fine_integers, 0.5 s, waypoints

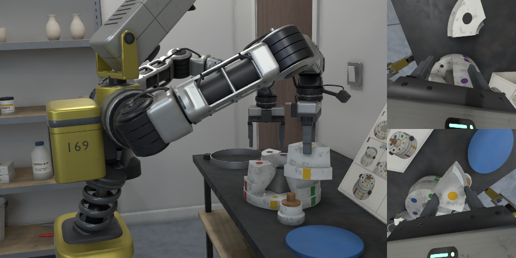R 505 -87 187, 0 0 -100, -66 -75 0, 61. L 531 189 135, 0 3 -100, 88 -47 -2, 83. Base. Camera -132 -1025 464, 32 93 -20, 94 -33 -4
50504,-8735,18727,-29392,11070,75,6082,53103,18852,13485,-26739,-16006,-166,8329,0,0,0

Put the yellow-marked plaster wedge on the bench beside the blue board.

55558,-13012,11224,-29440,10941,75,4836,45982,8941,13871,-24491,-19666,-60,8329,-27,-6,-3
